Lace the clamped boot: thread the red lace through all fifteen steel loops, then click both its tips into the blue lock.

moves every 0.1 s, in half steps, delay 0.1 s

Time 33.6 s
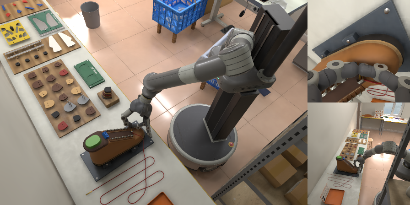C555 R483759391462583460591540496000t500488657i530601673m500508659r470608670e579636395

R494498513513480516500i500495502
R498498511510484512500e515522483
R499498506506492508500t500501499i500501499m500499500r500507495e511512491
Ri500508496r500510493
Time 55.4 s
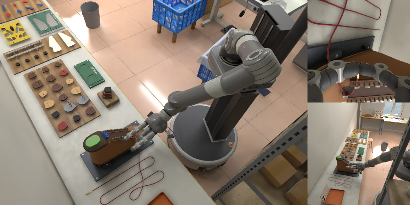C555 R495753366437560450459420456000t500489658i530610669m500509660r470604672e601636389

R534502530550452510500r500498501e527490501
R528506542552450509500i500497502r500498501
R525510546550448507500i500497502
R524510547549446506500e511502498
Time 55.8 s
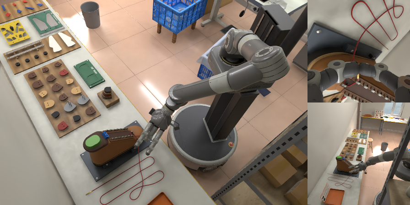C555 R504754374450575456491445417000t500490658i530610669m500509661r470601673e607633389

R521510551549446506500e516512492
R519512547548446507500e517518489
R501510538545444504500e501524487
R475506524542440501500e477530487
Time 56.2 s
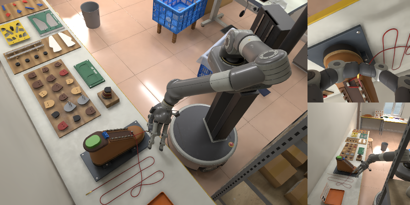C555 R508757384462586467532479408000t500490658i530609670m500509661r470600673e610635388

R454504514538438499500e455536486
R445502507536438496500e445540489
R448502508533444495500e445540493
R455506508527452497500e453538495
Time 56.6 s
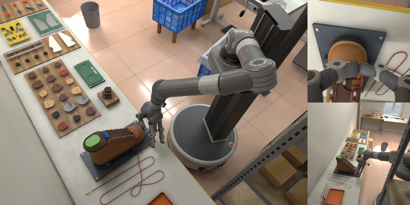C555 R499757388476595479571503430000t500490658i530609670m500509661r470600673e602643385

R472514509518468498500
R489522509509486499500
R502522511
R505516511
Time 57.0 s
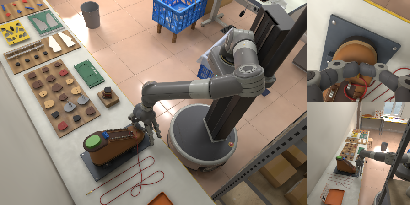C555 R494761390481597486584509447000t500490658i530609670m500509661r470600673e594650384

R504510509498500501500
R502504503500498500500
hold
hold
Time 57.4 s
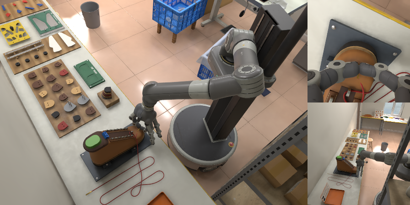C555 R494763391481597486585509447000t500490658i530609670m500509660r470600673e594651384

Rt500502499i500499500m500495498
Rt500501499m500499499
Rt500499500i500501500m500501500
Rt500497500m500503500
Rt500496500m500504500
Rt500495500m500505500
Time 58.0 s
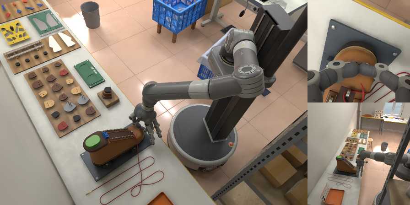C555 R494763391481597486585509447000t500488658i530610669m500510660r470600673e594651384

hold
Rt500496501m500503501
Rm500502501
Rm500502501
R499500498
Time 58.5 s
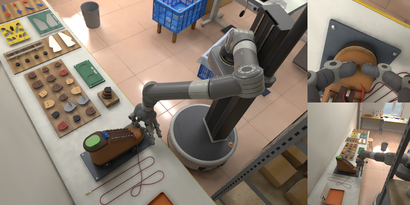C555 R494763391481597486585509447007t500484658i530609669m500514660r470600673e594651384

R494498492
R490496485
R488496482
R489496483t500501500
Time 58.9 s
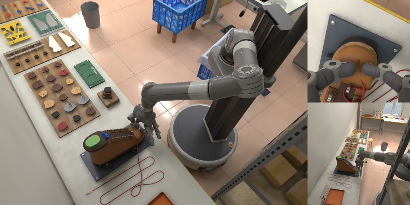C555 R493762389481597485585509447009t500483659i530609669m500515661r470600673e593651384

R489496483
R490496485m500500501
R493500490m500499500
R498504497
